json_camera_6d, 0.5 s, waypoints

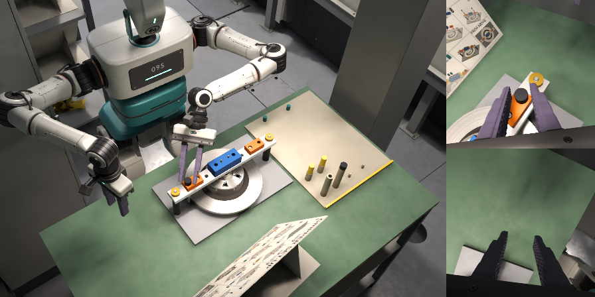R -307 168 1374, -3 61 79, -77 -52 37, 45. L -111 96 1491, -16 98 15, -98 -17 9, 33. Base. Camera 1414, 3 -61 -79
{"right": {"position": [-0.307, 0.168, 1.374], "rotation": [-0.637, 0.597, -0.488, -0.770, -0.519, 0.371], "gripper": 0.045}, "left": {"position": [-0.111, 0.096, 1.491], "rotation": [-0.113, 0.138, -0.984, -0.981, -0.170, 0.089], "gripper": 0.033}, "base": [0.000, 0.000, 0.000]}

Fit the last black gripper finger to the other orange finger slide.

{"right": {"position": [-0.307, 0.168, 1.375], "rotation": [-0.637, 0.597, -0.488, -0.770, -0.519, 0.371], "gripper": 0.045}, "left": {"position": [-0.106, 0.079, 1.470], "rotation": [-0.114, 0.141, -0.983, -0.982, -0.169, 0.090], "gripper": 0.032}, "base": [0.000, 0.000, 0.000]}
